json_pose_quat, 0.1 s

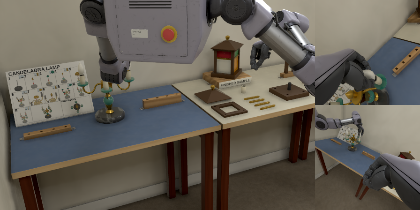R 395 -256 376, -21 25 -94, 66 75 5, 0, tips 15 41 124, 21 52 125, 5 49 125, -12 41 60, -27 39 55. L 606 395 294, -1 1 -100, -88 -48 0, 25, tips 16 -26 124, 22 -65 125, 5 -66 125, -12 -41 58, -27 -39 53. Base. Camera -1037 -350 831, 86 31 -40, 32 -95 -5
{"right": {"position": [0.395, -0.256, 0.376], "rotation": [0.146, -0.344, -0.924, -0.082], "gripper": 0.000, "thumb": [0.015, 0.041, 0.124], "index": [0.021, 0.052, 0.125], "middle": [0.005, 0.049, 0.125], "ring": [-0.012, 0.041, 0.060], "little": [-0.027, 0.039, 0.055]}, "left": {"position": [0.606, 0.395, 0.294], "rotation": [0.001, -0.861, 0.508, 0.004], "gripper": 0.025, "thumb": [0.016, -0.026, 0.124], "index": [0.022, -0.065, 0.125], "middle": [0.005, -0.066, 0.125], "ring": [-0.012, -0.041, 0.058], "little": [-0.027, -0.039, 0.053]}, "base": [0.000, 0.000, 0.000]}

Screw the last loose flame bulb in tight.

{"right": {"thumb": [0.016, 0.045, 0.123], "index": [0.021, 0.049, 0.124], "middle": [0.005, 0.049, 0.124], "ring": [-0.011, 0.041, 0.060]}, "left": {"position": [0.604, 0.395, 0.293], "rotation": [-0.001, -0.713, 0.701, 0.000], "gripper": 0.010, "thumb": [0.015, -0.039, 0.121], "index": [0.022, -0.059, 0.124], "middle": [0.005, -0.059, 0.123], "ring": [-0.011, -0.041, 0.057], "little": [-0.027, -0.039, 0.052]}}
